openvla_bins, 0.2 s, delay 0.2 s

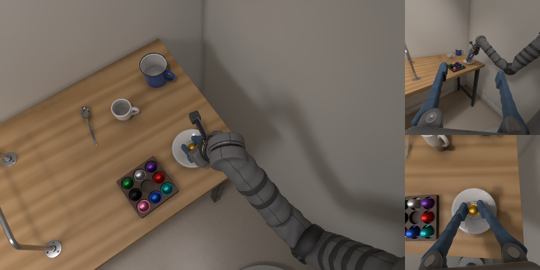R -33 30 931, -36 -3 93, 73 -63 26, 24. L -78 487 548, 14 -90 42, 99 17 3, 124. Camera 915, 1 -36 -93

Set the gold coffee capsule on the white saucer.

128 128 128 128 128 128 87 128 128 128 128 128 128 255
